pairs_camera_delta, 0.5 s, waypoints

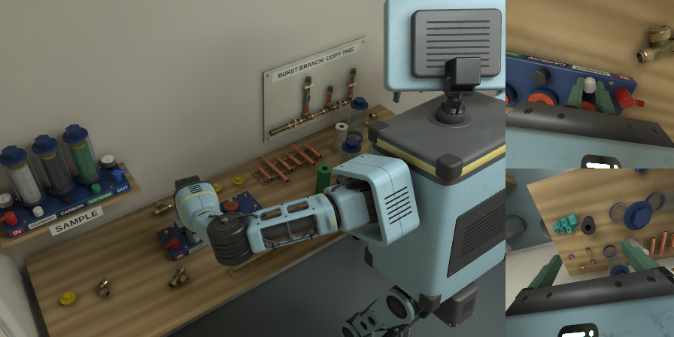R 555 -266 1657, 1 75 66, -84 36 -39, 110. L -181 215 1479, 1 75 66, -85 36 -39, 23. Base. Camera 1190, -2 -74 -67

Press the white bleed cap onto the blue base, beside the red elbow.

R: position x=-3 y=-1 z=+0 rotation rx=+0.0 ry=+0.3 rz=-0.4 | L: position x=+0 y=+2 z=+1 rotation rx=-1.0 ry=+0.5 rz=-0.3 grip=-22 | base forward=+0 left=+0 turn_left=+0.0
